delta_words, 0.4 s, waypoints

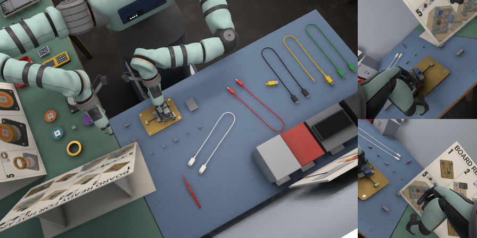R -332 907 254, 0 100 0, 42 0 -91, 15, tips 14 20 91, 14 59 92, 5 37 62. L -179 979 350, -13 99 4, -47 -10 88, 14, tips 15 -21 90, 14 -58 92, 5 -37 62. Base. Camera 1000, -9 95 28, 100 10 0

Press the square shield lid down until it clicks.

R right 0 tipaway 0 open 1t500500500i500500500m500500500 L right 0 open 1t500501500i499499501m500501500 B500500500
